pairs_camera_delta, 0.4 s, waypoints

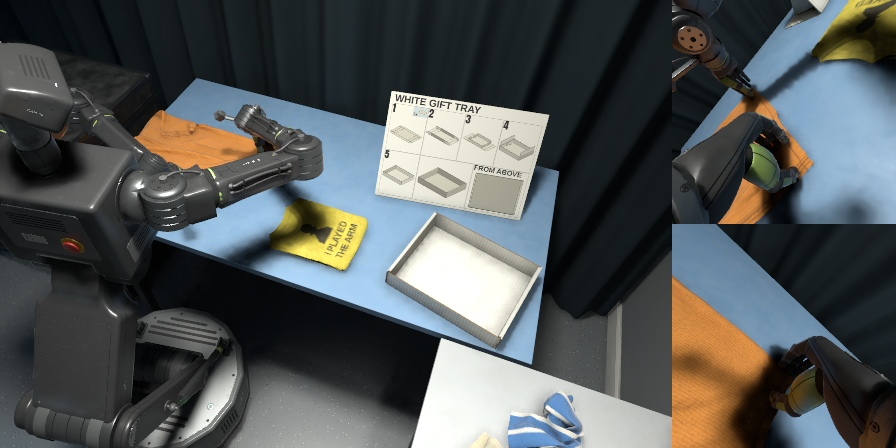R -223 -242 1571, -1 63 77, 29 -74 61, 37, tips 15 21 124, 21 73 125, 4 73 125, -12 73 121, -27 76 109. L -371 -61 1415, -1 63 78, -72 54 -44, 37, tips 15 -21 124, 21 -73 125, 4 -73 125, -12 -73 122, -27 -75 109. Base. Camera 1892, 1 -63 -78

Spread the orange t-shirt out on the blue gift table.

R: position x=-2 y=+3 z=+1 thumb thumb_x=+0 thumb_y=+0 thumb_z=+0 index index_x=+0 index_y=+0 index_z=+1 middle middle_x=+0 middle_y=-1 middle_z=+0 ring ring_x=+0 ring_y=-1 ring_z=+0 little little_x=+0 little_y=+0 little_z=+0 | L: position x=+1 y=+4 z=+4 grip=+1 middle middle_x=+0 middle_y=+1 middle_z=+0 ring ring_x=+0 ring_y=+0 ring_z=+0 little little_x=+0 little_y=+0 little_z=+0 | base forward=+0 left=+0 turn_left=+0.0
